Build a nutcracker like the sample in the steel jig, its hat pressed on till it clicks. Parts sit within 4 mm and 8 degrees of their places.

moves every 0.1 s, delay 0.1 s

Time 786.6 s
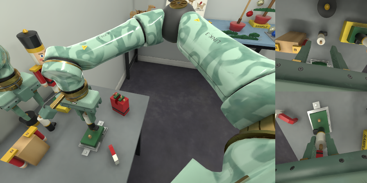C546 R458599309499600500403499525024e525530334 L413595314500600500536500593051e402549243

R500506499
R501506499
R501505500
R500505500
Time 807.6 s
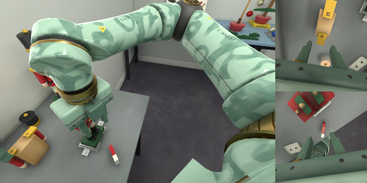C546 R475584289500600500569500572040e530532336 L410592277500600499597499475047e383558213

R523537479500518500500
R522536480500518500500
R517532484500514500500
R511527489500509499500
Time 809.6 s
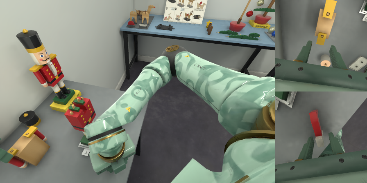C546 R484620278500600500587500549012e530557334 L410592277500600499597500475047e383558213

hold
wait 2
R499484502500498500500
R498468504500496500500
R496456506500495500500
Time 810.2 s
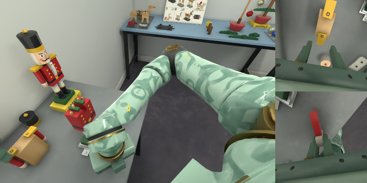C546 R483615279500600500586500551012e529553335 L410592277500600499597500475047e383558213

R494451508500493500500
R493448509500492500500
R493448509500491500500
R494448509500491500500
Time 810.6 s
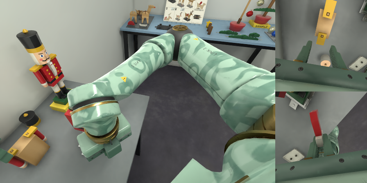C546 R481594282499600500581501559012e530538336 L410592277500600499597500475047e383558213

R494448509500491499500
R493449509500491499500
R491450511500490500500
R487456517500485500500
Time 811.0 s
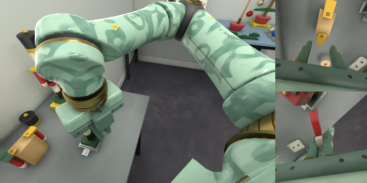C546 R478572286500600500572500570012e531523335 L410592277500600499597500475047e383558213

R482465523500478500500
R477486530500472501500
R475506533500470501500
R481520526500476501500
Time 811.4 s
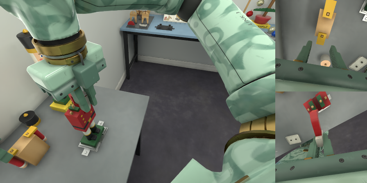C546 R470561297500600499544500590012e532516333 L410592277500600499597500475047e383558213

R489524515500485501500
R495516506
R499506502
hold
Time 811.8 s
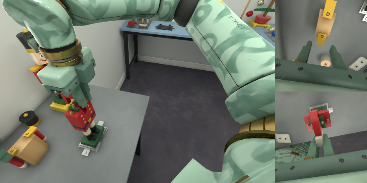C546 R465569303500600499526500597012e531519334 L410592277500600499597500475047e383558213

hold
hold
R500500499500499500500
R500501498
R500503498500499500500
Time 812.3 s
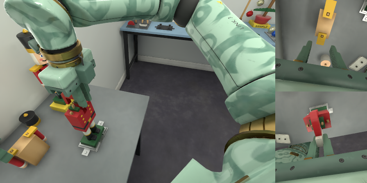C546 R465569303500600500525500597012e531519334 L410592277500600499597500475047e383558213

R501505499
R501506499
R500505499
R500505500
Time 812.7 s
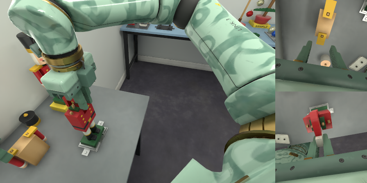C546 R465571303500600499525501597012e531521334 L410592277500600499597500475047e383558213

R500505500
R501505500
R501505499
R501505499
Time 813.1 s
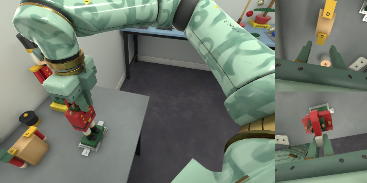C546 R465574303500600500525500597012e531522334 L410592277500600499597500475047e383558213

R500506500
R500506500
R500505499
R501504499
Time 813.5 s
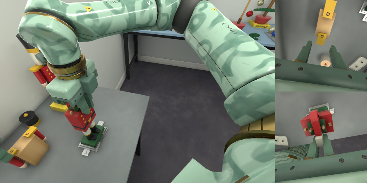C546 R465577303500600499525501597012e530524335 L410592277500600499597500475047e383558213

R501505500
R500505500
R500505499
R500505499
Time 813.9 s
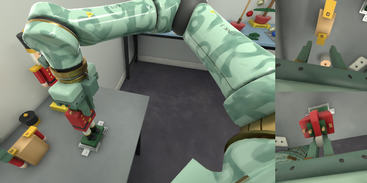C546 R465579303500600499525500597012e530525335 L410592277500600499597500475047e383558213

R501506500
R501505500
R500505499
R500505499
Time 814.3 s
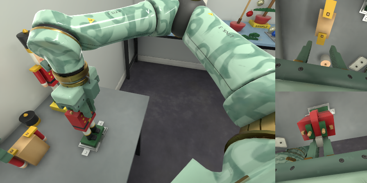C546 R465581303500600499525500597012e530527335 L410592277500600499597500475047e383558213

R501506500
R501505500
R500505500
R500506499
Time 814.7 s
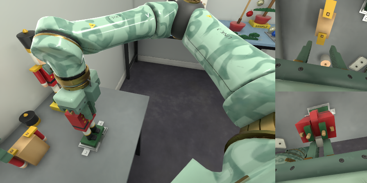C546 R465583303500600500525500597012e530528336 L410592277500600499597500475047e383558213

R500500500
hold
hold
hold
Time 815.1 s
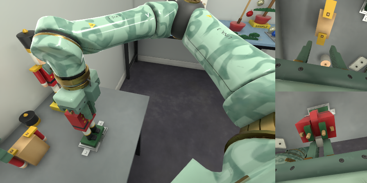C546 R465583303500600500525500597012e530528335 L410592277500600499597500475047e383558213

hold
hold
R500500500500500500523 L499512499500501500500
L498525498
L499527499501501500500
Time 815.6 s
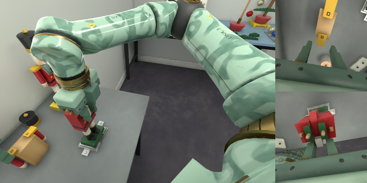C546 R465583303500600500525500597035e530528335 L409597277500600499597499474047e384562212

R500495499 L500522499
R501478499 L501513499
R500461502 L501504500500500501463
R500459512
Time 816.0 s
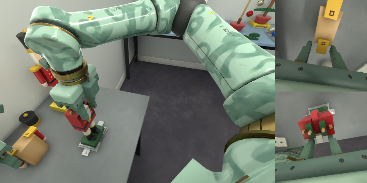C546 R465575304500600500525500597035e531523335 L409604277500600500596500473045e386568211

R499468524 L500499499500500500500
R498480536
R497490543
R497499547
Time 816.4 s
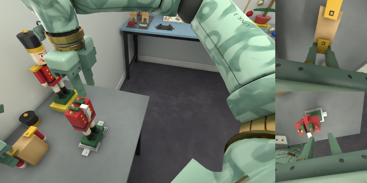C546 R464565318500600499525501597035e535517334 L409603277500600500596500473021e386568210

R497506548
R498510547
R498510545501500501500
R498509539
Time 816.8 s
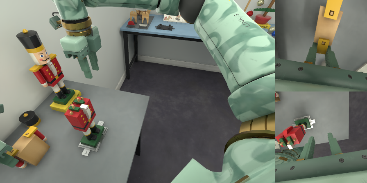C546 R463568338500600499525501597035e536518335 L409603277500600500596500473021e386567210

R498508531
R499505517
R500502506
hold
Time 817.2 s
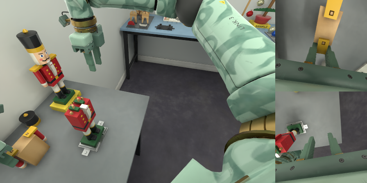C546 R463570347500600500525500597035e535519335 L409603277500600500596500473021e386567210

hold
R500499499 L501485500
L501469500
L500461500
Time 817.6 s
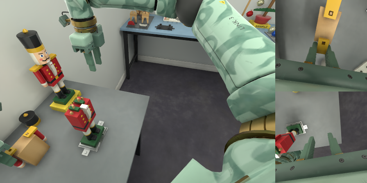C546 R463570347500600500525500597035e535519335 L409597277500600500596500473021e384562211

L500462500
L500463500
L502463501
L515467505e500466511
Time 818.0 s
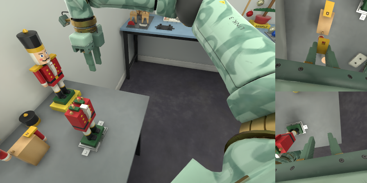C546 R463570347500600500525500597035e535519335 L409581277500600500596500473021e382549213

L531472510e506469520
L544480514e512477529
L551488516
L553492517
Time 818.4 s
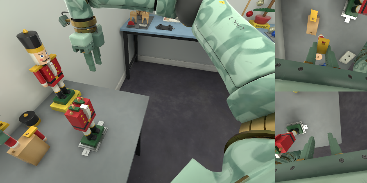C546 R463570347500600500525500597035e534519335 L426573282500600500596500473021e387538225

L553491517
L552491517
L549493516
L537504511
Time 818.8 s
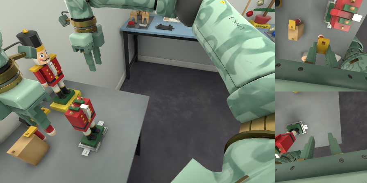C546 R463570347500600500525500597035e534519335 L448570289500600499596500473021e398532240

L523513507
L510511503
L503504500
hold
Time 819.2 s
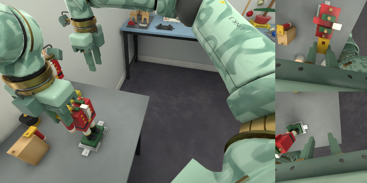C546 R463570347500600500525500597035e535519335 L455573291500600499596500473021e402534244

hold
L500500500
L501501502
L501502503
L501503503
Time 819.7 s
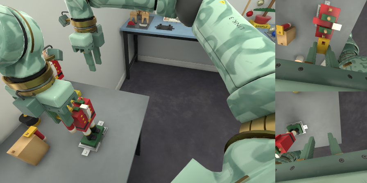C546 R463570347500600500525500597035e535519335 L455574292500600499596500473021e402535244

L501504503
L501505502
L501505500
L500505499
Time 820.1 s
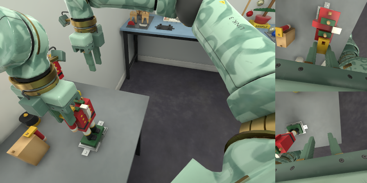C546 R463570347500600500525500597035e534519335 L455576293500600499596500473021e403537245

L500505499
L500505499e500508500
L500505500
L501506500
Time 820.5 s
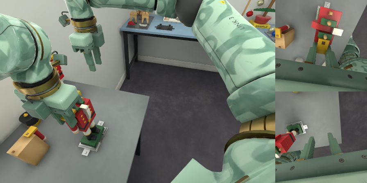C546 R463570347500600500525500597035e534519335 L455578293500600500596500473021e403540245

L501505499
L500505499
L500500500500500500500
hold
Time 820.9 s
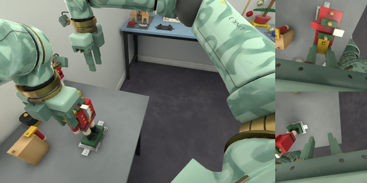C546 R463570347500600500525500597035e534520335 L455579293501600500596499473021e402541245

hold
hold
hold
hold
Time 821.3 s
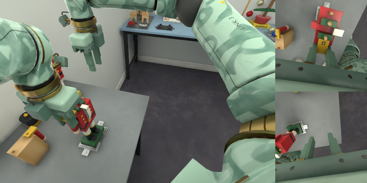C546 R463570347500600500525500597035e534519335 L455579293501600500596499473021e403540245

L500500500500500501523
hold
hold
hold
L500499499
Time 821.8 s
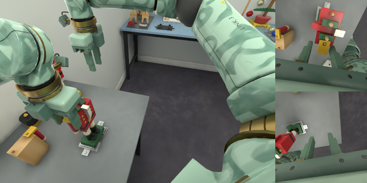C546 R463570347500600500525500597035e534519335 L455579293500600500596500473044e403540245

hold
hold
L500492500
R500499499500500500513 L500479500500499500532
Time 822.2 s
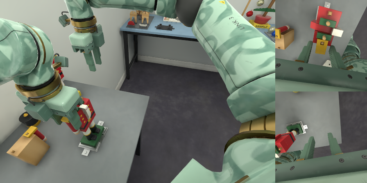C546 R463570347500600500525500597035e534519335 L455579293500600500596500473044e403539245

R494502493500494500500 L497474494500490500500
R483507482500484500500 L491478486500477500500
R473512472500475500500 L485486479500466500500
R467514467500470501500 L482492476500460500500
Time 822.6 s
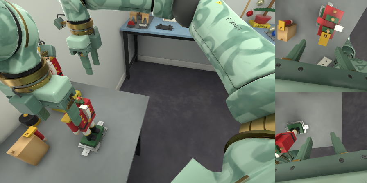C546 R458572342500600500509500600048e528520333 L452570289500600500600500496076e398528240

R466515465500468501500 L483500476500458500500
R466516465500467501500 L483509476500457500500
R465516465500468501500 L482516475500457500500
R465516464500468501500 L482519474500457500500
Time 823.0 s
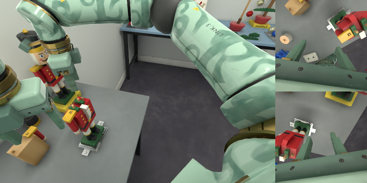C546 R443579327500600500462500593048e513523328 L445572279500600500583500555076e391522228

R465515464500467501500 L483519475500457500500e484501473
R465515465499467501500 L483519475500457500500
R465516465499468501500 L483519475500456500500
R466516466500468501500 L482519476500457500500
